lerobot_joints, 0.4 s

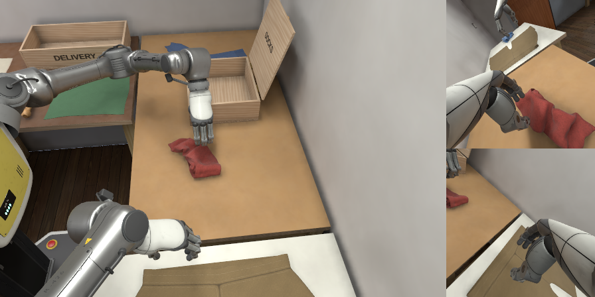R joints 101 80 -86 121 -101 62 -120, 541 -199 976, 0 0 -100, 99 17 0, 54, tips 13 16 134, 25 85 136, 7 86 135, -11 86 131. L joints 54 56 -30 106 100 -84 -30, 619 210 912, 1 0 -100, -11 99 0, 43, tips 14 -21 134, 25 -80 135, 7 -80 136, -12 -81 131. Torso joints 588. Base. Camera 621 -521 1697, 7 65 -76, 100 -9 1
{"right_j1.pos": 101.5, "right_j2.pos": 79.6, "right_j3.pos": -86.2, "right_j4.pos": 121.0, "right_j5.pos": -101.3, "right_j6.pos": 62.3, "right_j7.pos": -120.2, "right_grip.pos": 52, "right_thumb_x.pos": 12.9, "right_thumb_y.pos": 15.7, "right_thumb_z.pos": 133.8, "right_index_x.pos": 25.1, "right_index_y.pos": 85.3, "right_index_z.pos": 135.6, "right_middle_x.pos": 6.8, "right_middle_y.pos": 85.6, "right_middle_z.pos": 135.5, "right_ring_x.pos": -11.2, "right_ring_y.pos": 86.3, "right_ring_z.pos": 131.1, "left_j1.pos": 53.7, "left_j2.pos": 55.9, "left_j3.pos": -29.8, "left_j4.pos": 105.9, "left_j5.pos": 99.5, "left_j6.pos": -83.5, "left_j7.pos": -29.6, "left_grip.pos": 41, "left_thumb_x.pos": 13.8, "left_thumb_y.pos": -21.5, "left_thumb_z.pos": 133.8, "left_index_x.pos": 24.9, "left_index_y.pos": -80.4, "left_index_z.pos": 135.2, "left_middle_x.pos": 6.7, "left_middle_y.pos": -80.4, "left_middle_z.pos": 135.6, "left_ring_x.pos": -11.6, "left_ring_y.pos": -81.1, "left_ring_z.pos": 131.3, "t1.pos": 588.5, "forward.pos": 0.0, "left.pos": 0.0, "turn_left.pos": 0.0}

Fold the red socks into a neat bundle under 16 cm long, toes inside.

{"right_j1.pos": 101.5, "right_j2.pos": 79.5, "right_j3.pos": -86.2, "right_j4.pos": 121.0, "right_j5.pos": -101.3, "right_j6.pos": 62.4, "right_j7.pos": -120.2, "right_grip.pos": 51, "right_thumb_x.pos": 12.8, "right_thumb_y.pos": 15.5, "right_thumb_z.pos": 133.8, "right_index_x.pos": 25.1, "right_index_y.pos": 85.5, "right_index_z.pos": 135.6, "right_middle_x.pos": 6.8, "right_middle_y.pos": 85.7, "right_middle_z.pos": 135.4, "right_ring_x.pos": -11.2, "right_ring_y.pos": 86.4, "right_ring_z.pos": 131.1, "left_j1.pos": 53.2, "left_j2.pos": 56.7, "left_j3.pos": -29.3, "left_j4.pos": 105.8, "left_j5.pos": 99.9, "left_j6.pos": -83.7, "left_j7.pos": -29.8, "left_grip.pos": 41, "left_thumb_x.pos": 14.1, "left_thumb_y.pos": -21.2, "left_thumb_z.pos": 133.8, "left_index_x.pos": 24.9, "left_index_y.pos": -80.1, "left_index_z.pos": 135.1, "left_middle_x.pos": 6.7, "left_middle_y.pos": -80.5, "left_middle_z.pos": 135.5, "left_ring_x.pos": -11.5, "left_ring_y.pos": -80.4, "left_ring_z.pos": 131.2, "t1.pos": 588.5, "forward.pos": 0.0, "left.pos": 0.0, "turn_left.pos": 0.0}
